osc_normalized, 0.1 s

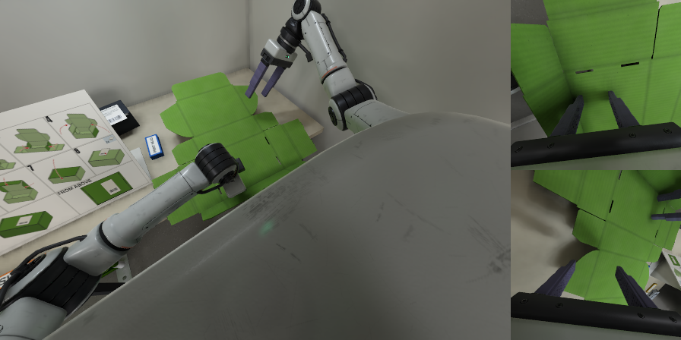R 590 -397 941, 23 45 -86, -20 89 41, 90. L 406 -160 815, 33 -26 -91, 92 -10 37, 56. Base. Head -37 57. Camera 125 -41 1313, 44 -33 -84, -60 -80 0

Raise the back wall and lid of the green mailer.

[0.004, 0.006, -0.113, 0.037, 0.007, -0.042, -0.40, 0.000, 0.000, 0.000, 0.000, 0.000, 0.000, 0.12, 0.000, 0.000, 0.000, 0.000, 0.000]
